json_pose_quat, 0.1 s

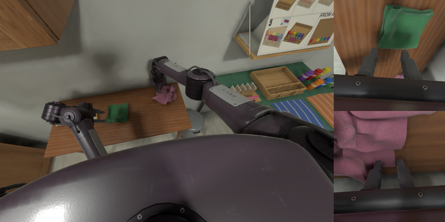R 666 -59 775, 28 -1 -96, 0 100 -1, 25. L 433 290 891, 25 -33 -91, 97 2 26, 40. Base. Head -12 63. Camera 117 -11 1457, 44 -9 -89, -20 -98 0
{"right": {"position": [0.666, -0.059, 0.775], "rotation": [0.139, -0.001, 0.990, -0.003], "gripper": 0.025}, "left": {"position": [0.433, 0.290, 0.891], "rotation": [0.212, 0.699, 0.682, -0.028], "gripper": 0.040}, "base": [0.000, 0.000, 0.000], "head": [-0.201, 1.100]}

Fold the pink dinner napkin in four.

{"right": {"position": [0.665, -0.060, 0.773], "rotation": [0.140, 0.000, 0.990, 0.001], "gripper": 0.020}}
